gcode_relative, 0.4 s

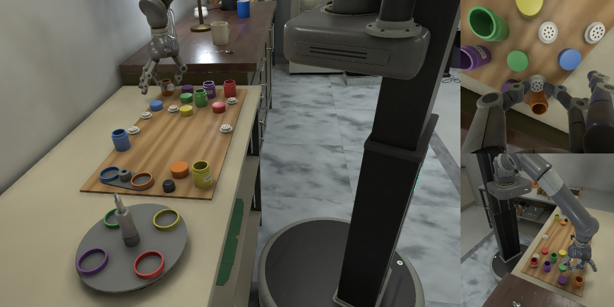R 721 4 82, 1 0 -100, 56 83 0, 23, tips 0 -25 176, 30 103 173, 0 21 178, -30 106 171. Base. Camera -182 800 533, 52 -64 -56, -81 -58 -8

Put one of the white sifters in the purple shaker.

G91 G1 X-67.7 Y-53.4 Z30.4 A0.0 B0.0 C0.0 S8.6
M100 (ring) 0.0 -3.8 2.3
